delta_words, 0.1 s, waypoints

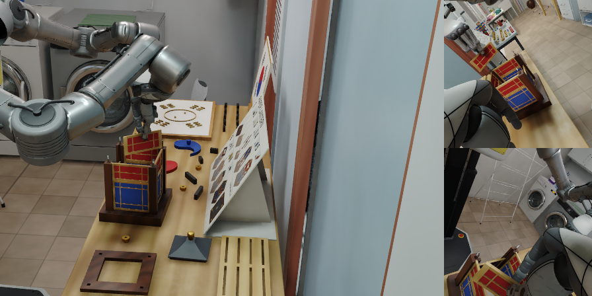R -176 586 1364, -2 100 2, -55 -2 83, 0, tips 17 42 134, 18 59 135, 7 48 69, -11 45 60. L -224 640 1672, 0 100 0, -9 0 100, 17, tips 15 -27 134, 16 -75 136, 7 -46 80, -11 -44 71. Base. Camera 842, 2 41 91, 100 -4 0

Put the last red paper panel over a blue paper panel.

R left 47 away 36 tipaway 1 ccw 28 tipleft 1t501510497i502490496m500500500r500499501 L right 0 open 1t500501500i500500500m500500500r500500499 B500500500
